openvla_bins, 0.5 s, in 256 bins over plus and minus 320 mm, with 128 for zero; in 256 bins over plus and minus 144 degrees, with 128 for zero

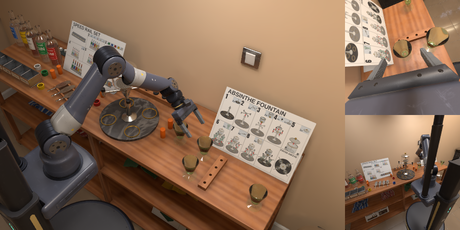R 104 59 1530, 55 81 23, -60 56 -57, 95. Base. Camera 1290, 0 -71 -71

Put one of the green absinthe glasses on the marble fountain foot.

133 133 129 127 128 127 220 128 128 128
